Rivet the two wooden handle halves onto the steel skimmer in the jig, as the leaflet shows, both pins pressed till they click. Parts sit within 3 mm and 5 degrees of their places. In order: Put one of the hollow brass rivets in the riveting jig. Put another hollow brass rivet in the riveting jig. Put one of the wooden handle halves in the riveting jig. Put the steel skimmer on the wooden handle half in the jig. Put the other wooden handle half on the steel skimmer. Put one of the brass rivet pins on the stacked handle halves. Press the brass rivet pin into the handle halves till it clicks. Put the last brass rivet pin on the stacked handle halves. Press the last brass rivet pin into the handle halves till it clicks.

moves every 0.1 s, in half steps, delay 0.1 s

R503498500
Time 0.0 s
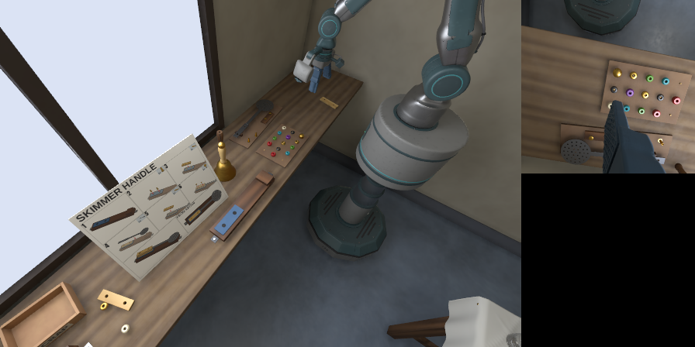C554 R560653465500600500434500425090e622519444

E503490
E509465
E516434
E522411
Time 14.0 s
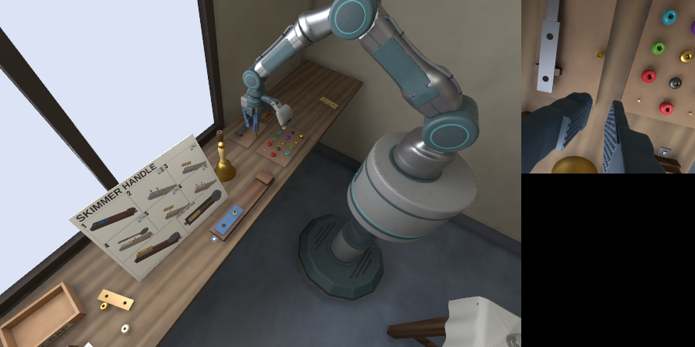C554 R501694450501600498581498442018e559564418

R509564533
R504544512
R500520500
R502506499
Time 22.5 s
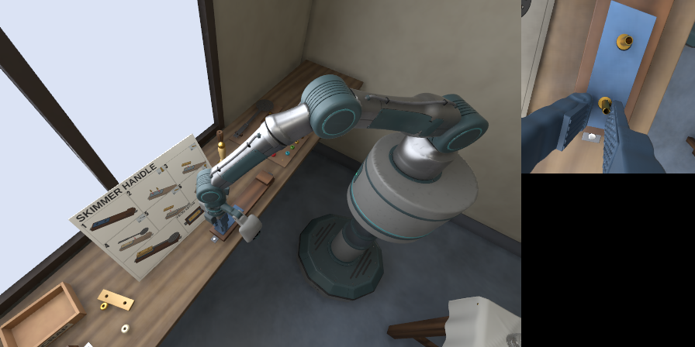C554 R472709336507600495581492442018e540584353

R504454499500520500521
R501448502500540500500
R498446504499556498500
R494444506499568499500
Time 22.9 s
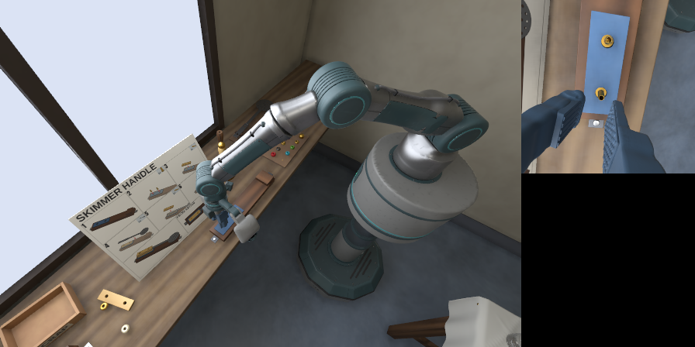C554 R472699336506600493562491422038e542576354

R491442508497572500500
R488442512497572501500
R487444514496570498500
R485448517498566499500
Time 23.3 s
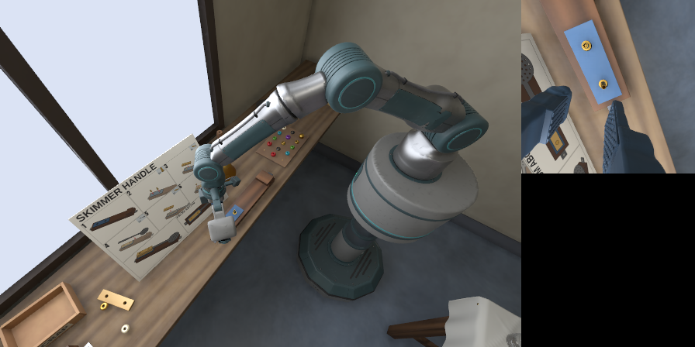C554 R469687338502599489514489402039e545569357

R486456516498558500500
R490468512498542500500
R493478509500528500500
R497488505500514502500
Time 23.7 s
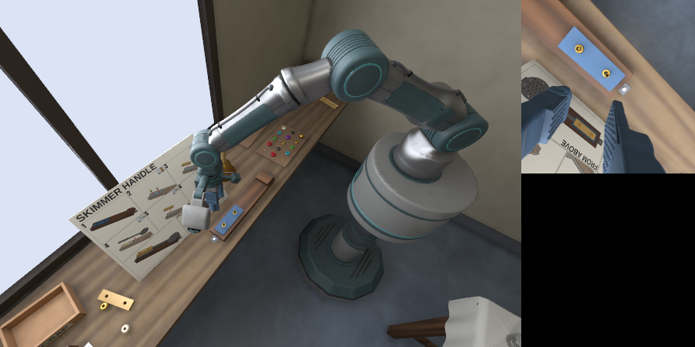C554 R466681341498599488480488403039e547565359

hold
hold
hold
B500502500
B501508500
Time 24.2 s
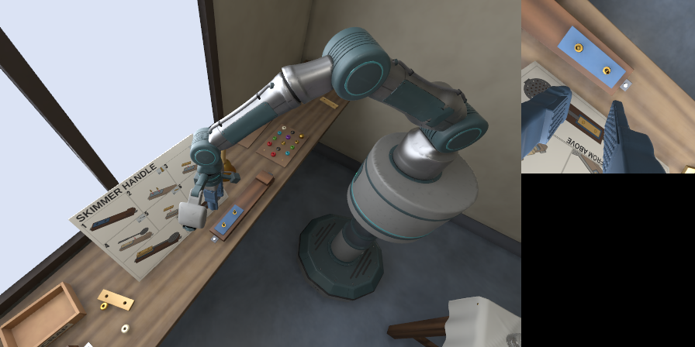C554 R466680341497599488479488403039e547564359

B502517500
B502526500
B503535500
B504543501
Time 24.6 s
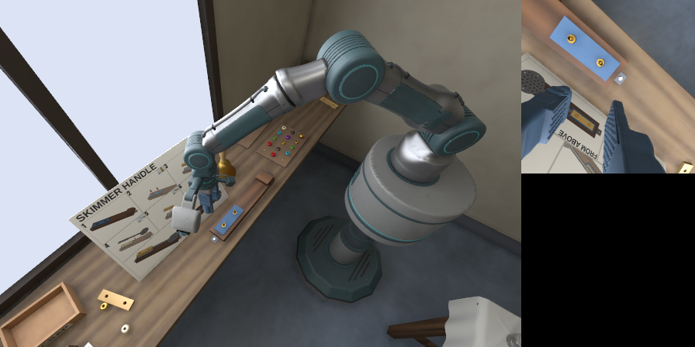C554 R460680335497599488479488403039e539565352

B505550501
B505555500
B506560500
B506564501
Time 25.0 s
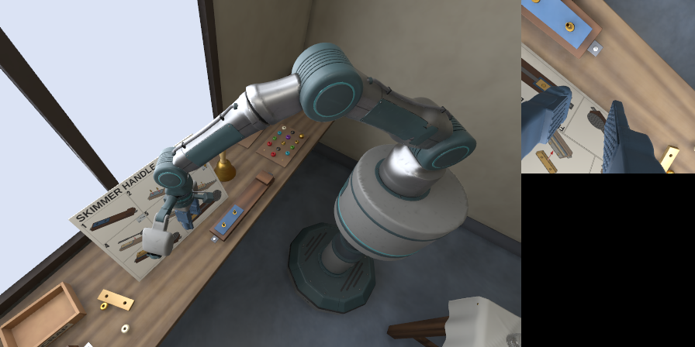C554 R444680320497599488479488403039e522565336

B506567501
B506567501
B506567500
B506566500
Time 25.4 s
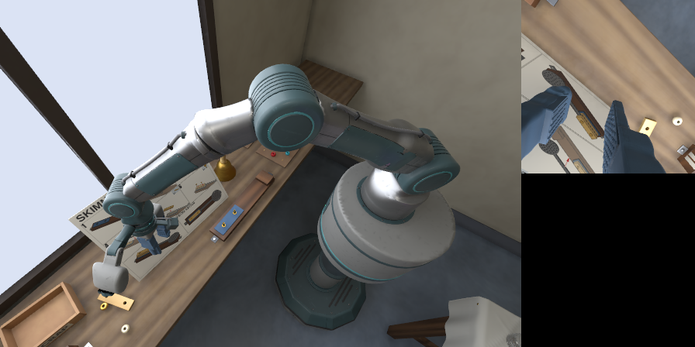C554 R423680300497599488479488403039e502564316

B506563501
B506559501
B505554500
B504547500
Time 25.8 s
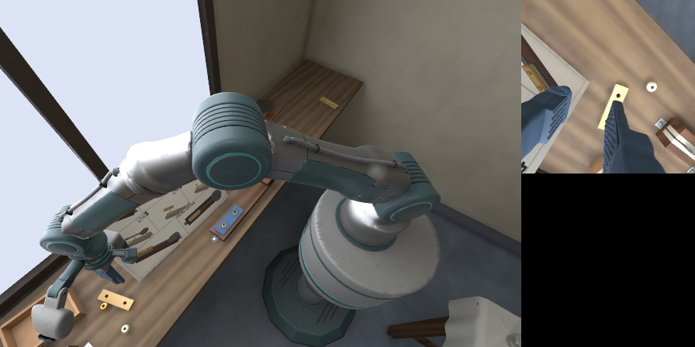C554 R404680282497599488479488403039e483564299

B504540501
B503532501
B502524500
B502514500
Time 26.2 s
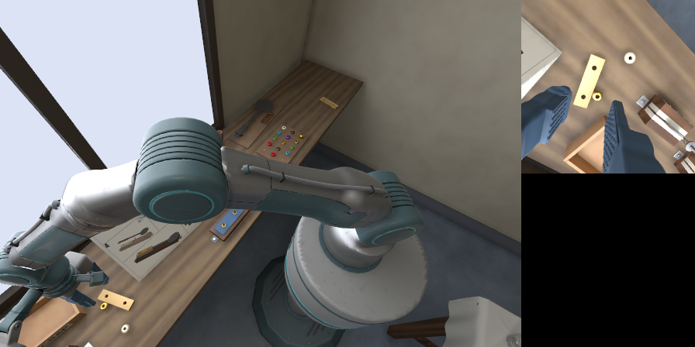C554 R392680270497599488479488403039e473564289

hold
R504496501
hold
hold
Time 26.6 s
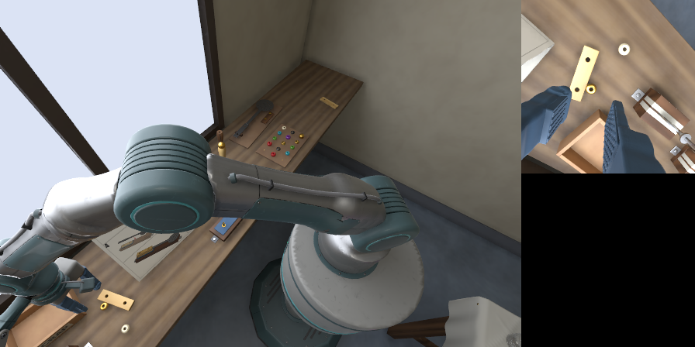C554 R391680269497599488479488403039e472564288

hold
hold
hold
R511498502
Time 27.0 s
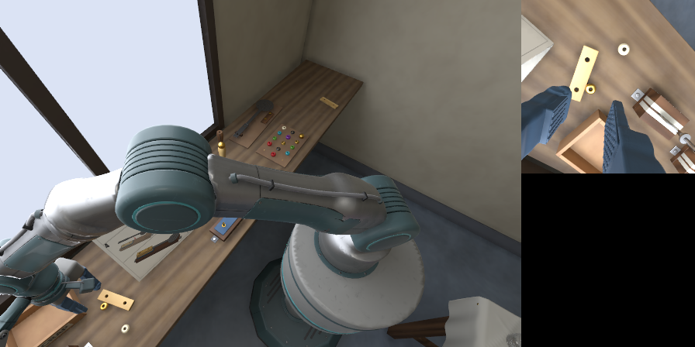C554 R391680269497599488480488403039e472564288

R517504504500502500500
R524522509500504500500
R529544512500506500500
R527570510500506500500
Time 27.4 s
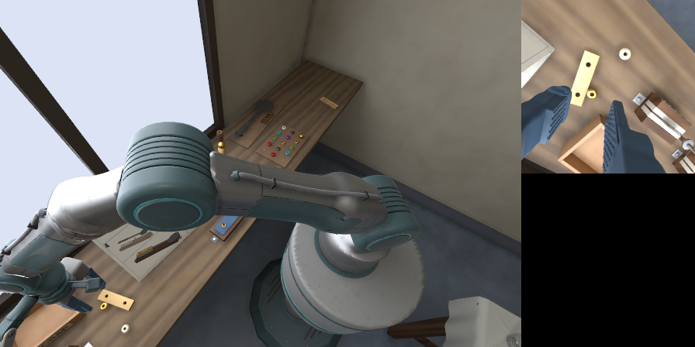C554 R394684270497599488478488403039e472564288

R520588507500508500500
R514592505500508500500
R509580502501506502500
R506558500501504502500
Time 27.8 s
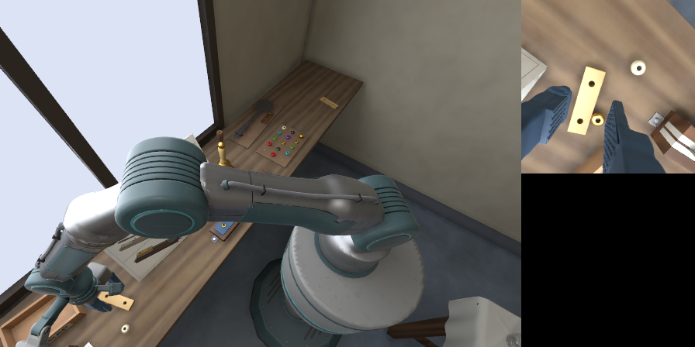C554 R397703271497599488472488405039e467574288

R504536501
R502516501501502502500
hold
hold
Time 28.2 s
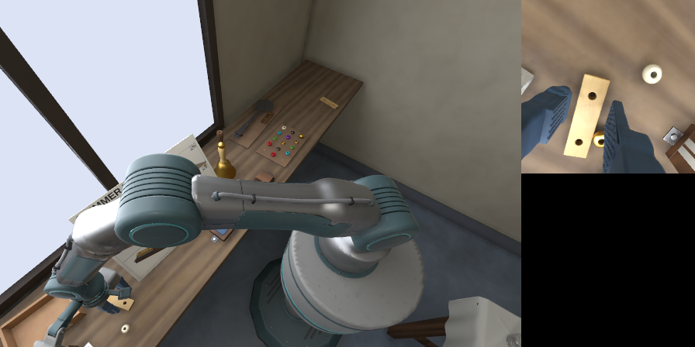C554 R398710272496599489471488405039e466578288

hold
R502514499
R503532501
R505534503
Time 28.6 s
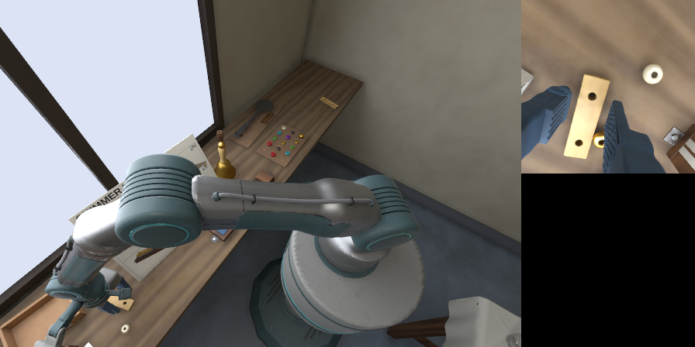C554 R398712271496599489471488405039e465580287

R504524505498500501500
R504510505
hold
R504502501500500500483
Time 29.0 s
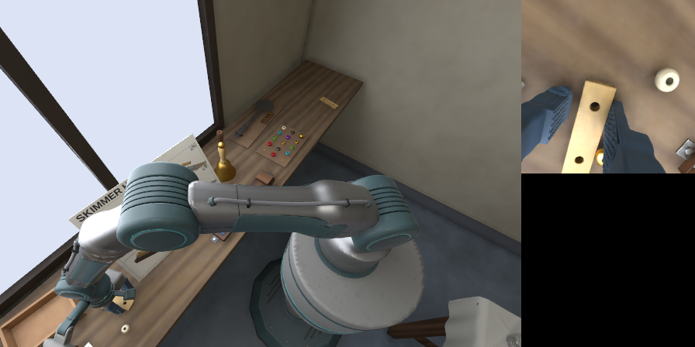C554 R398717272496599488471488405037e464583288

hold
hold
hold
hold
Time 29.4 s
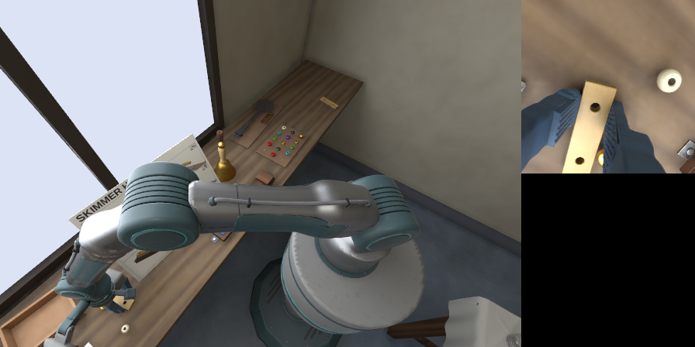C554 R398717272496599488471488405029e464583288

hold
R501482497
R503462497500498500500
R506444500500486500500
R510438499500470500500
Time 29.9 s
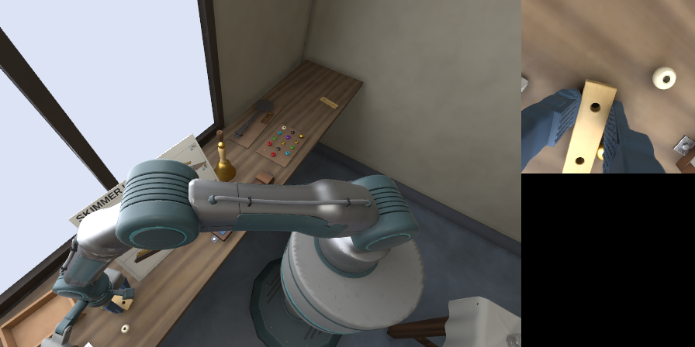C554 R398712272496599488472488405029e466578288

R521448501500452500500
R533462502500436498500
R540472502500428498500
R544474502500426498500
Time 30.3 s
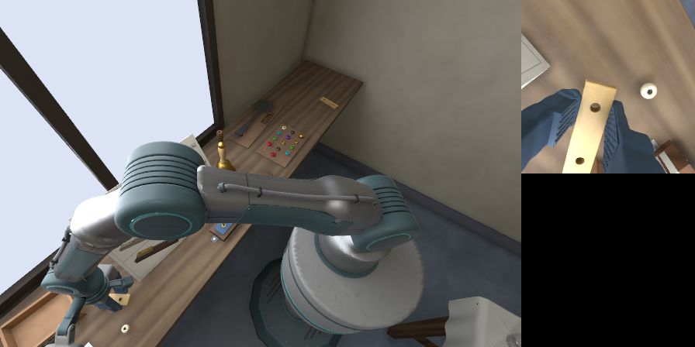C554 R403703272501599488511488401029e469570289

R545476500500426500500
R544478502500428500500
R541482502501434498500
R537484503499442497500
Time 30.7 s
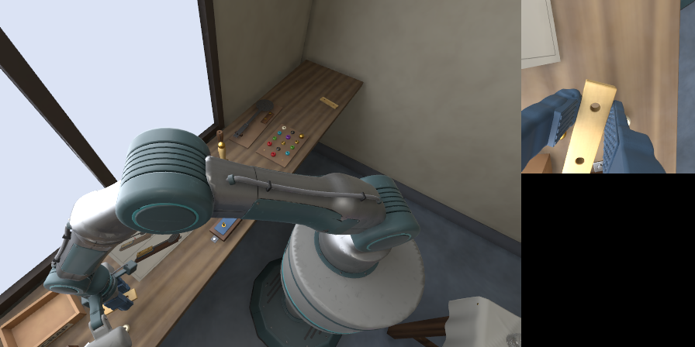C554 R411699272506599490560488421029e472564288

R530488502500456497500
R521492502500472500500
R511494501500486500500
hold
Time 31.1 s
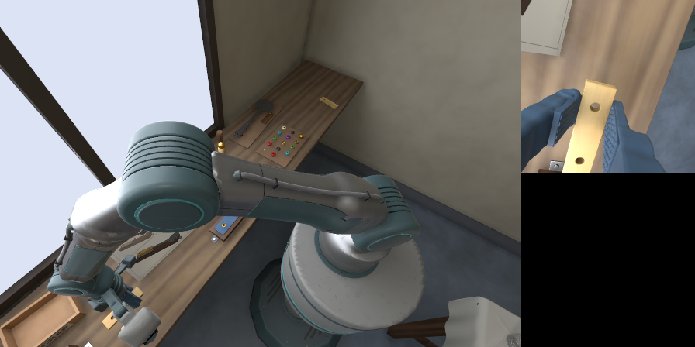C554 R417697273510599492580488442029e473562287

hold
hold
hold
B501495500
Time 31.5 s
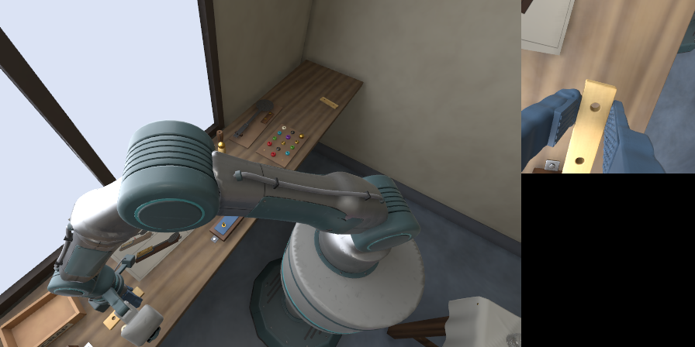C554 R417697273510599492581487442029e473562287

B501485500
B502474500
B503464500
B505455500
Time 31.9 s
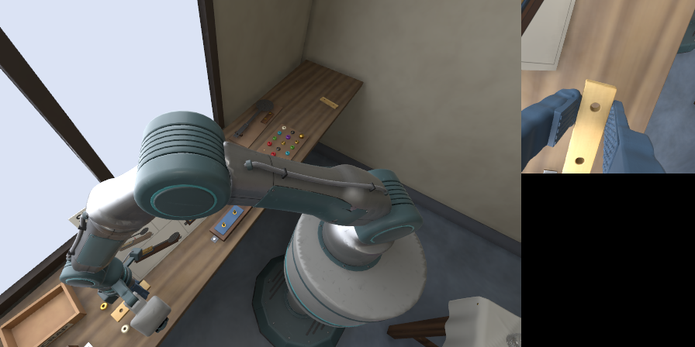C554 R422697281510599493581487442029e479562296

B505447501
B506440501
B506435500
B506432500
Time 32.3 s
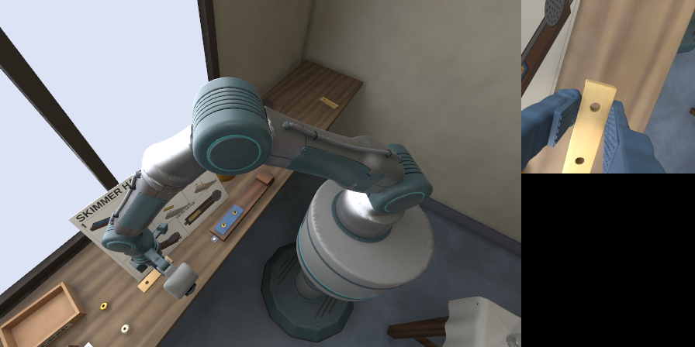C554 R437697301510599492581487442029e493562316

B506431500
B506432500
B506435500
B506439500
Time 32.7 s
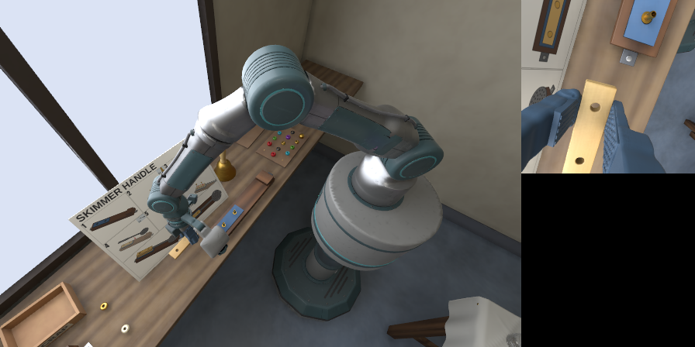C554 R454697324510599492581487442029e510562339

B506445500
B505452500
B503461501
B502471501
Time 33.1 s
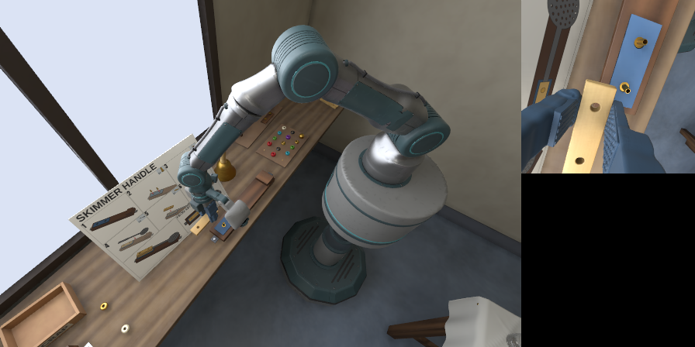C554 R466697341510599492581487442029e522562356

B502482500
hold
hold
hold
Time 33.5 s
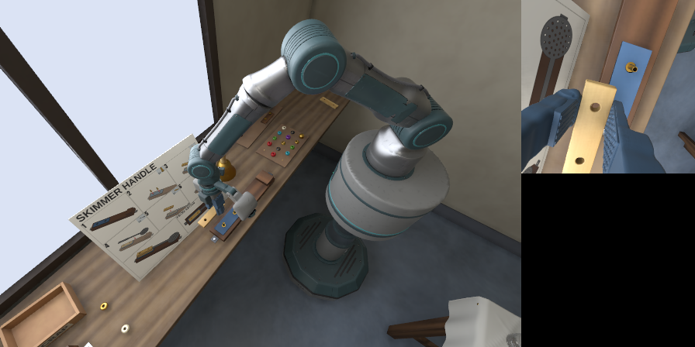C554 R468697345510599492581487442029e525563360

hold
hold
hold
hold
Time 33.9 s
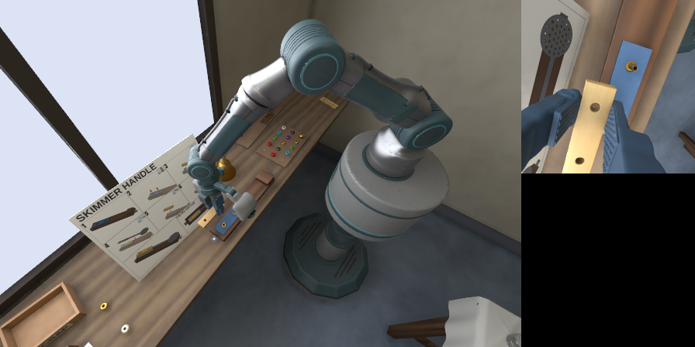C554 R469697345510599492581487442029e525562360

R521502502
R542510507
R560516511
R565522512
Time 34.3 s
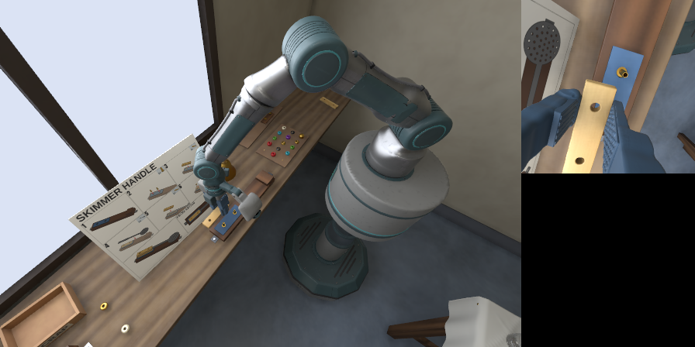C554 R476700346510599492581488443029e526560360

R551524510
R533524505
R517516503
hold
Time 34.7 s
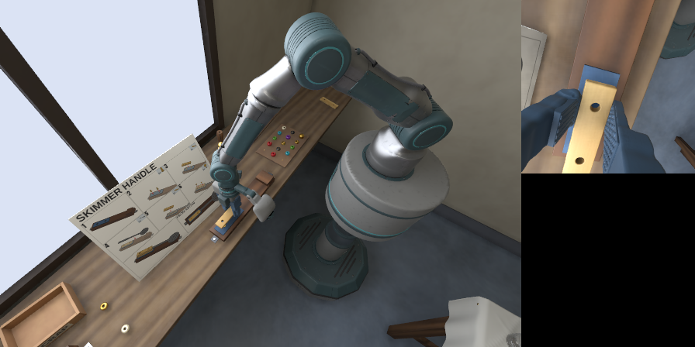C554 R483705348510599492581487442029e526560360

hold
hold
R502498499
R502504499
R503508500
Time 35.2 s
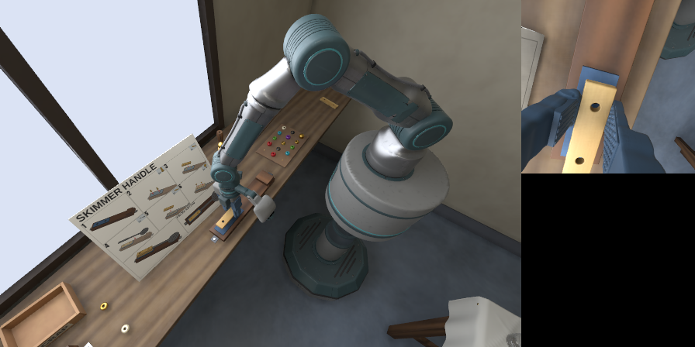C554 R483705347510599492581487442029e526560360

R503508500
R503508500
R504508499
R503508500
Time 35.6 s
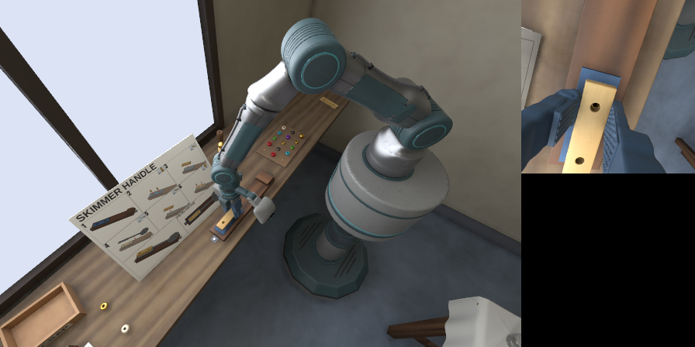C554 R483708347510599492581487442029e525562360

R502508499
R502508499
R503508500
R503508500
